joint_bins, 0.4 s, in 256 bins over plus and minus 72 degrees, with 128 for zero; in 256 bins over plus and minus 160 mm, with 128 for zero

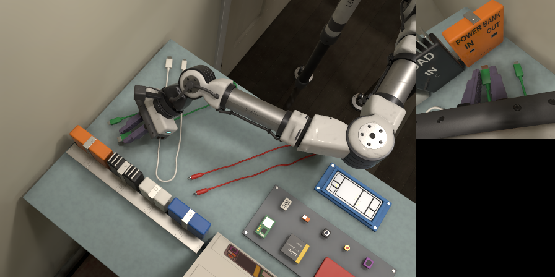R joints -2 86 94 93 141 59 -69, 759 -497 42, 61 -50 -61, -63 -78 1, 16. Torso joints 601. Camera 997 -216 944, -33 -11 -94, -45 89 5

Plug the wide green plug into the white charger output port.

119 131 128 141 134 162 100 0 129
